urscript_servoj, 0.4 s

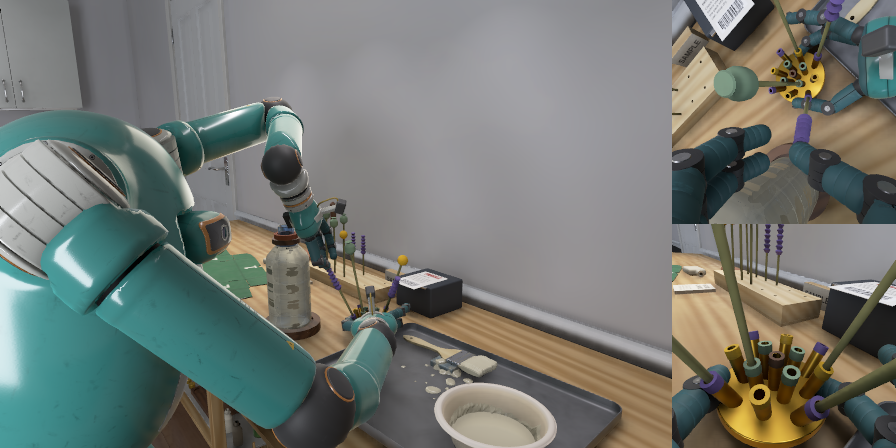R joints 57 16 -63 74 112 -11 13, 478 217 33, 26 94 -22, 96 -23 14, 85, tips 0 -49 148, 12 76 146, -12 29 147. L joints 108 65 -91 142 -108 95 -9, 377 207 175, 38 30 -88, -26 -87 -41, 13, tips 0 12 143, 12 -17 147, -12 -18 146. Torso joints 457. Base. Camera 211 -711 447, 20 96 -21, 98 -21 -3
servoj([1.0017, 0.2807, -1.0957, 1.2944, 1.9549, -0.1928, 0.2238]) # right
rq_move(83) # right
set_thumb([0.000, -0.049, 0.148]) # right
set_index([0.012, 0.076, 0.146]) # right
set_middle([-0.012, 0.029, 0.147]) # right
servoj([1.8903, 1.1351, -1.5805, 2.4797, -1.8783, 1.6532, -0.1618]) # left
rq_move(229) # left
set_thumb([0.000, 0.012, 0.143]) # left
set_index([0.012, -0.017, 0.147]) # left
set_middle([-0.012, -0.018, 0.146]) # left
set_torso([0.457])
set_base([0.000, 0.000, 0.0000])

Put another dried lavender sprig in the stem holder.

servoj([1.0091, 0.2825, -1.1021, 1.2914, 1.9532, -0.1926, 0.2295]) # right
rq_move(114) # right
set_thumb([0.000, -0.046, 0.149]) # right
set_middle([-0.012, 0.016, 0.143]) # right
servoj([1.8626, 1.1333, -1.6015, 2.4578, -1.9221, 1.6405, -0.1758]) # left
rq_move(206) # left
set_thumb([0.000, 0.024, 0.148]) # left
set_index([0.012, -0.018, 0.147]) # left
set_base([0.000, 0.000, -0.0001])
